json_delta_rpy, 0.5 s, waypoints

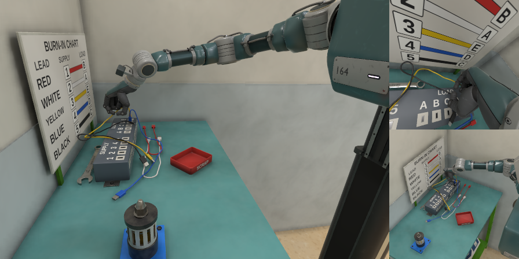R 658 -394 913, 7 13 -99, 86 -51 0, 0, tips 18 36 104, 19 58 106, 6 43 72, -10 40 64, -21 39 58. Base. Camera 516 409 1194, -17 -91 -39, -98 17 4

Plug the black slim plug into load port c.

{"arm": {"position": {"x": 5.4, "y": -6.1, "z": -29.6}, "rotation": {"roll": 1.8, "pitch": -1.5, "yaw": 0.4}, "grip": 0.06, "thumb": {"thumb_x": -0.6, "thumb_y": -4.6, "thumb_z": 1.6}, "index": {"index_x": -1.0, "index_y": 4.0, "index_z": 2.0}, "middle": {"middle_x": -0.3, "middle_y": 0.1, "middle_z": 2.7}, "ring": {"ring_x": 0.0, "ring_y": -0.7, "ring_z": 1.6}, "little": {"little_x": -0.1, "little_y": 0.0, "little_z": 1.9}}}
